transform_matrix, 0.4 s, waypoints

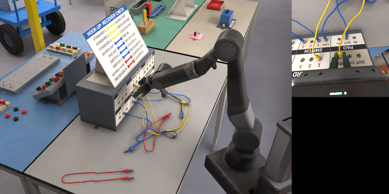R 535 329 178, 50 42 -76, -64 77 0, 13. Camera -656 863 1136, 72 -36 -60, -44 -90 0
matrix: -0.583 -0.637 0.504 0.535 -0.480 0.771 0.418 0.329 -0.655 0.002 -0.756 0.178; gripper: 0.013

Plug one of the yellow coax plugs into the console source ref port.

matrix: -0.582 -0.639 0.503 0.546 -0.482 0.769 0.419 0.333 -0.655 0.002 -0.756 0.169; gripper: 0.000
